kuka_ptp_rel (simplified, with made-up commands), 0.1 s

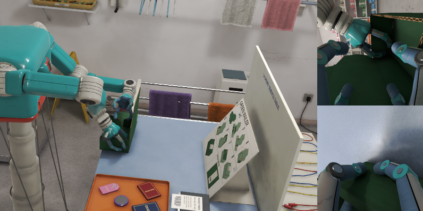R joints 90 25 -118 101 43 -65 -5, 484 -121 32, 58 -13 -80, -42 80 -43, 29, tips 0 -17 123, 16 0 124, 0 25 123, -19 0 124. L joints 34 14 -14 62 101 -85 -46, 473 57 104, -17 -97 -17, -64 24 -73, 78, tips 0 46 123, 46 0 123, 0 -45 123, -45 0 123. Torso joints 560. Base. Camera 481 -1591 1087, 9 87 -49, 99 -5 9

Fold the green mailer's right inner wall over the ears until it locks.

R: PTP_REL {A1 -0.01, A2 -0.41, A3 -0.13, A4 0.14, A5 -0.46, A6 -0.93, A7 0.70}
R: GRIP(23.2)
R: SET_thumb({thumb_x 0.0, thumb_y 7.4, thumb_z -1.8})
R: SET_index({index_x -2.9, index_y 0.0, index_z -2.0})
R: SET_middle({middle_x 0.0, middle_y -6.9, middle_z -2.3})
R: SET_ring({ring_x 7.4, ring_y 0.0, ring_z -1.8})
L: GRIP(85.8)
